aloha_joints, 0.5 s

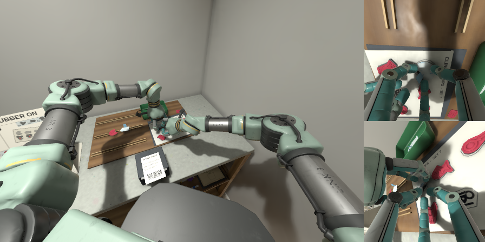R joints 85 -2 -108 82 -139 31 40, 540 254 51, 34 72 -61, -25 -55 -80, 12, tips 0 -14 147, 12 7 147, -13 7 146. L joints 95 44 -108 83 -111 90 83, 559 305 31, 0 0 -100, 32 95 0, 33, tips 0 23 146, 22 -12 147, -21 -12 146. Torso joints 296. Base. Camera 106 25 537, 71 21 -67, 28 -96 0
[1.660, 0.760, -1.892, 1.453, -1.942, 1.572, 1.455, 0.23, 0.000, 0.023, 0.146, 0.022, -0.012, 0.147, -0.021, -0.012, 0.146, 1.492, -0.028, -1.877, 1.439, -2.430, 0.534, 0.703, 0.09, 0.000, -0.014, 0.147, 0.012, 0.007, 0.147, -0.013, 0.007, 0.146, 0.296, 0.000, 0.000, 0.000]

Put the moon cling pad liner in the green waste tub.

[1.658, 0.758, -1.894, 1.451, -1.943, 1.571, 1.454, 0.12, 0.000, 0.014, 0.142, 0.007, -0.004, 0.139, -0.008, -0.005, 0.140, 1.475, -0.117, -1.911, 1.297, -2.380, 0.479, 0.713, 0.05, 0.000, -0.009, 0.147, 0.007, 0.005, 0.147, -0.009, 0.005, 0.146, 0.296, 0.000, 0.000, 0.000]
